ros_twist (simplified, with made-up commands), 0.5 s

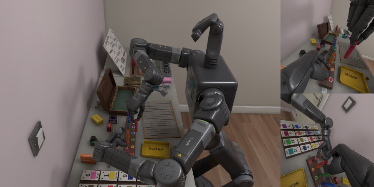R 337 112 237, 0 0 -100, 81 59 1, 2, tips 15 35 124, 16 59 125, 7 45 62, -10 43 56, -22 42 51. L 388 152 120, -64 -38 -67, -51 86 0, 1, tips 15 -36 124, 16 -59 126, 7 -45 63, -10 -42 56, -22 -41 51. Base. Camera 310 999 980, 1 -83 -56, -100 -2 2

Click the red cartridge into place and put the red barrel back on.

right_twist: {linear: {x: -0.055, y: -0.123, z: -0.009}, angular: {x: 0.00, y: 0.00, z: 0.00}}
right_gripper: {position: 0.000}
right_thumb: {thumb_x: 0.000, thumb_y: 0.000, thumb_z: 0.000}
right_index: {index_x: 0.000, index_y: 0.000, index_z: 0.000}
right_middle: {middle_x: 0.000, middle_y: 0.000, middle_z: 0.000}
right_ring: {ring_x: 0.000, ring_y: 0.000, ring_z: 0.000}
right_little: {little_x: 0.000, little_y: 0.000, little_z: 0.000}
left_twist: {linear: {x: 0.033, y: 0.018, z: 0.039}, angular: {x: 0.00, y: 0.00, z: 0.00}}
left_gripper: {position: 0.012}
left_thumb: {thumb_x: 0.000, thumb_y: 0.013, thumb_z: 0.000}
left_index: {index_x: 0.000, index_y: -0.012, index_z: 0.000}
left_middle: {middle_x: 0.000, middle_y: 0.003, middle_z: 0.018}
left_ring: {ring_x: 0.000, ring_y: 0.003, ring_z: 0.017}
left_little: {little_x: 0.001, little_y: 0.004, little_z: 0.013}
cmd_vel: {linear: {x: 0.000, y: 0.000}, angular: {z: 0.000}}
